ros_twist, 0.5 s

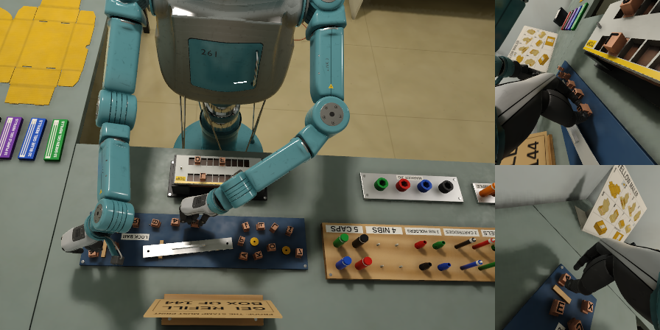R 627 -329 55, 0 0 -100, 11 -99 0, 14, tips 15 26 125, 15 68 126, 6 43 74. L 537 -64 33, 21 -2 -98, 9 100 0, 5, tips 15 -33 124, 15 -61 125, 7 -44 72. Base. Camera 860 -15 1017, -46 9 -89, 0 100 10

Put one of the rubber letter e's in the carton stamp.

right_twist: {linear: {x: 0.000, y: 0.000, z: 0.000}, angular: {x: 0.00, y: 0.00, z: 0.00}}
right_gripper: {position: 0.015}
right_thumb: {thumb_x: 0.000, thumb_y: 0.000, thumb_z: 0.000}
right_index: {index_x: 0.000, index_y: 0.000, index_z: 0.000}
right_middle: {middle_x: 0.000, middle_y: 0.000, middle_z: 0.000}
left_twist: {linear: {x: -0.023, y: 0.014, z: 0.122}, angular: {x: 0.01, y: 0.01, z: 0.77}}
left_gripper: {position: 0.000}
left_thumb: {thumb_x: 0.000, thumb_y: 0.000, thumb_z: 0.000}
left_index: {index_x: 0.000, index_y: 0.000, index_z: 0.000}
left_middle: {middle_x: 0.000, middle_y: -0.001, middle_z: -0.009}
cmd_vel: {linear: {x: 0.000, y: 0.000}, angular: {z: 0.000}}
